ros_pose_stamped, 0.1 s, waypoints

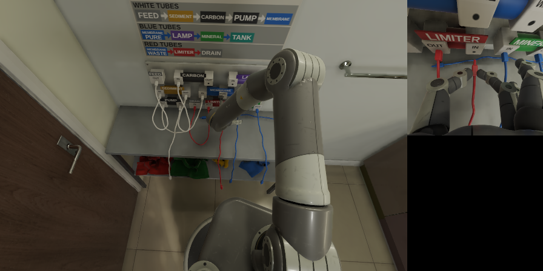R 638 321 888, 64 8 -76, 25 -96 11, 7, tips 0 -17 175, 30 94 176, 0 13 177, -30 95 176. Base. Head 22 60. Camera 2 182 1769, 47 19 -86, 37 -93 0
pose: {position: {x: 0.6375, y: 0.3214, z: 0.8877}, orientation: {x: 0.928, y: 0.140, z: 0.346, w: 0.008}}
gripper: {position: 0.0070}
thumb: {thumb_x: 0.0000, thumb_y: -0.0171, thumb_z: 0.1746}
index: {index_x: 0.0303, index_y: 0.0945, index_z: 0.1759}
middle: {middle_x: 0.0000, middle_y: 0.0132, middle_z: 0.1770}
ring: {ring_x: -0.0303, ring_y: 0.0950, ring_z: 0.1758}
base: {forward: 0.0000, left: 0.0000, turn_left: 0.000}
head: {pan: 0.383, tilt: 1.044}

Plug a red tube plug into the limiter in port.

pose: {position: {x: 0.6476, y: 0.3233, z: 0.8877}, orientation: {x: 0.927, y: 0.140, z: 0.347, w: 0.007}}
gripper: {position: 0.0000}
thumb: {thumb_x: 0.0000, thumb_y: 0.0026, thumb_z: 0.1651}
index: {index_x: 0.0303, index_y: 0.0945, index_z: 0.1758}
middle: {middle_x: 0.0000, middle_y: -0.0191, middle_z: 0.1588}
ring: {ring_x: -0.0303, ring_y: 0.0958, ring_z: 0.1759}
base: {forward: 0.0002, left: 0.0000, turn_left: -0.001}
